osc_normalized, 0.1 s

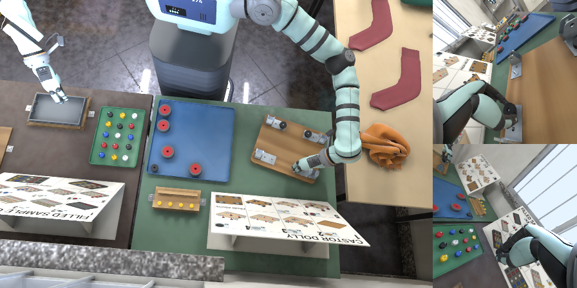R 469 -298 219, 14 10 -98, 81 57 17, 0, tips 12 34 104, 18 42 105, 4 41 105. L 452 500 38, 0 0 -100, -51 86 0, 11, tips 14 -23 104, 13 -57 105, 5 -37 57. Base. Camera 794 206 1065, -33 -2 -94, -22 97 6

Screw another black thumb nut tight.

[0.000, 0.000, 0.000, 0.000, 0.000, 0.000, 1.00, 0.000, 0.000, 0.000, 0.000, 0.000, 0.000, 0.000, 0.000, 0.000, 0.003, -0.002, -0.002, -0.007, -0.005, -0.334, 1.00, 0.000, 0.000, 0.000, -0.005, -0.010, 0.001, 0.000, 0.000, 0.000, 0.000, 0.000, 0.000]
